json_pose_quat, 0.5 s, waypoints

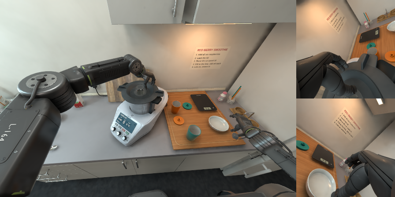R 405 -556 189, 43 -18 -88, 81 -35 47, 73, tips 12 -4 104, 18 82 106, 3 82 106, -11 83 102, -23 81 89. L 632 -80 347, 4 -4 -100, -66 75 -6, 46, tips 13 -11 104, 20 -69 105, 5 -69 105, -8 -34 55, -18 -33 50. Base. Head -7 43. Camera 136 -13 707, 72 -9 -68, -12 -99 0
{"right": {"position": [0.405, -0.556, 0.189], "rotation": [0.201, 0.810, 0.535, 0.133], "gripper": 0.073, "thumb": [0.012, -0.004, 0.104], "index": [0.018, 0.082, 0.106], "middle": [0.003, 0.082, 0.106], "ring": [-0.011, 0.083, 0.102], "little": [-0.023, 0.081, 0.089]}, "left": {"position": [0.632, -0.080, 0.347], "rotation": [0.009, -0.352, 0.936, -0.027], "gripper": 0.046, "thumb": [0.013, -0.011, 0.104], "index": [0.020, -0.069, 0.105], "middle": [0.005, -0.069, 0.105], "ring": [-0.008, -0.034, 0.055], "little": [-0.018, -0.033, 0.050]}, "base": [0.000, 0.000, 0.000], "head": [-0.121, 0.751]}

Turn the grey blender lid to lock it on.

{"right": {"rotation": [0.202, 0.810, 0.534, 0.133], "index": [0.018, 0.083, 0.106], "little": [-0.023, 0.083, 0.089]}, "left": {"position": [0.617, -0.127, 0.343], "rotation": [0.009, -0.524, 0.851, -0.020], "gripper": 0.035, "thumb": [0.013, -0.014, 0.104], "index": [0.020, -0.065, 0.106], "middle": [0.005, -0.065, 0.106], "ring": [-0.008, -0.034, 0.056], "little": [-0.018, -0.033, 0.051]}, "base": [0.000, 0.000, 0.001], "head": [-0.119, 0.751]}
